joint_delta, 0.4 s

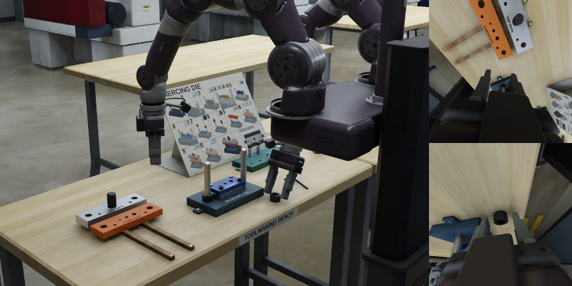R joints -9 39 80 66 109 28 -11, 288 -50 25, 0 45 -89, -100 0 1, 52. L joints 13 28 48 75 0 29 40, 454 276 185, 1 0 -100, 80 -60 1, 42. Torso joints 918. Base. Camera -681 1221 736, 66 -68 -33, -72 -69 0

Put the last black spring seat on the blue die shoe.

R500513502486505500496500 B500500500
